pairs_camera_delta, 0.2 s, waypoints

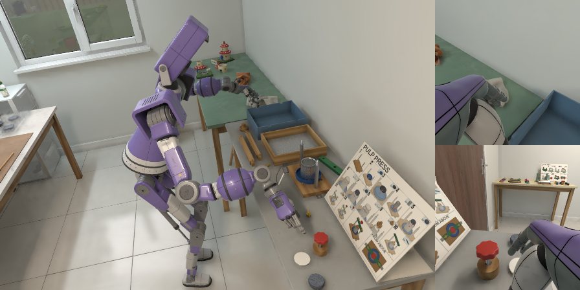R 305 286 1171, 64 69 34, -1 45 -89, 47, tips 15 4 125, 15 89 125, 6 43 74, -10 40 66. L 231 -288 1996, 68 71 16, -38 54 -76, 96, tips 15 12 123, 21 -106 124, 4 -106 125, -13 -107 122. Base. Camera 998, -12 -84 -54

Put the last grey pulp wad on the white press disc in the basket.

R: position x=-10 y=+47 z=-51 rotation rx=+2.3 ry=+9.9 rz=-0.1 grip=+1 thumb thumb_x=+0 thumb_y=+0 thumb_z=+0 index index_x=+0 index_y=+0 index_z=+0 middle middle_x=+0 middle_y=+0 middle_z=+0 ring ring_x=+0 ring_y=+0 ring_z=+0 | L: position x=+0 y=+0 z=+0 rotation rx=+0.2 ry=-0.1 rz=+0.1 index index_x=+0 index_y=+0 index_z=+0 middle middle_x=+0 middle_y=+0 middle_z=+0
